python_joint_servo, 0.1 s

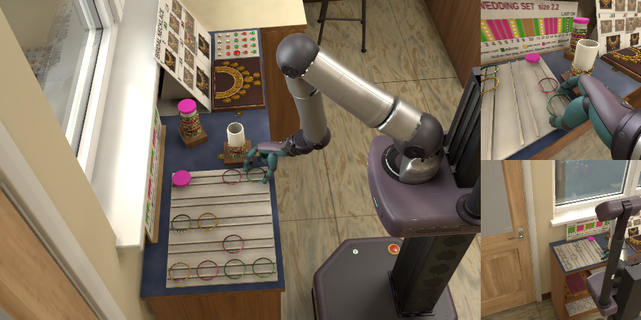R joints 22 59 -14 128 -26 -62 57, 453 -155 27, 44 36 -82, 70 -71 7, 57, tips 15 11 124, 23 82 125, 7 84 126, -10 40 62, -21 39 56. Torso joints 766. Base. Camera 451 798 1297, 3 -62 -78, -100 3 -6
arm.servo_j([0.378, 1.031, -0.250, 2.226, -0.447, -1.086, 0.988])
arm.gripper.move(0.057)
arm.move_thumb(0.015, 0.011, 0.124)
arm.move_index(0.023, 0.082, 0.125)
arm.move_middle(0.007, 0.084, 0.126)
arm.move_ring(-0.010, 0.040, 0.062)
arm.move_little(-0.021, 0.039, 0.056)
torso.move(0.766)
base.move(0.000, 0.000, 0.000)

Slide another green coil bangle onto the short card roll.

arm.servo_j([0.344, 0.855, -0.268, 2.305, -0.423, -0.980, 1.031])
arm.gripper.move(0.041)
arm.move_thumb(0.015, 0.014, 0.124)
arm.move_index(0.023, 0.081, 0.125)
arm.move_middle(0.007, 0.081, 0.125)
arm.move_ring(-0.011, 0.041, 0.062)
